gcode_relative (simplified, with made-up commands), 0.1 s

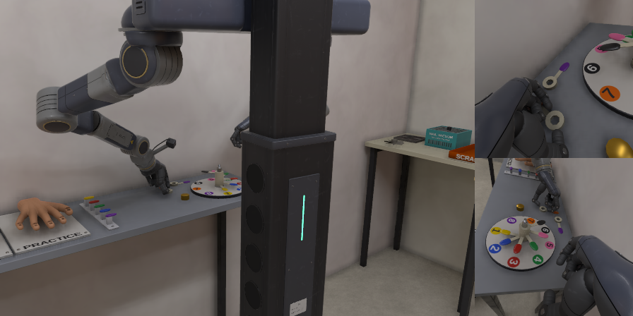R 505 -318 836, -32 11 -94, 34 94 -1, 26, tips 16 19 107, 16 75 107, 6 44 74, -10 41 66, -21 39 60. L 501 4 727, -17 -31 -94, -89 46 0, 21, tips 17 -22 106, 17 -72 108, 6 -43 74, -10 -40 66, -21 -40 59. Base. Camera -789 551 1213, 81 -52 -26, -54 -84 1

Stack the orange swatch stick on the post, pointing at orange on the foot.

T1 G91 G1 X0.0 Y0.0 Z0.0 A0.0 B0.0 C0.0 S25.9
T2 G91 G1 X0.2 Y0.4 Z-2.7 A0.0 B0.0 C0.0 S17.4
T2 M100 (index) -0.3 3.6 0.0
